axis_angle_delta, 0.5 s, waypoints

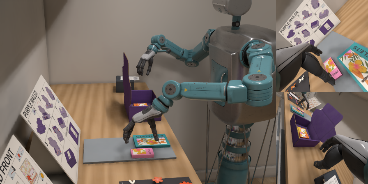R 449 -319 143, 16 14 -98, 73 65 21, 46, tips 15 16 124, 21 77 126, 4 77 125. L 575 356 77, 2 0 -100, -100 4 -2, 96, tips 15 10 124, 21 -102 125, 4 -104 126. Base. Camera 763 1418 627, -15 -93 -32, -99 15 2

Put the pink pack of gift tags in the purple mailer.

right thumb: 0.0 0.0 0.0; index: 0.0 0.1 0.0; middle: 0.1 -0.1 0.0
left position: -0.2 0.0 -5.4; thumb: 0.0 0.0 0.0; index: 0.0 -0.1 0.0; middle: 0.0 -0.1 0.0
base: 0.0 0.0 0.0
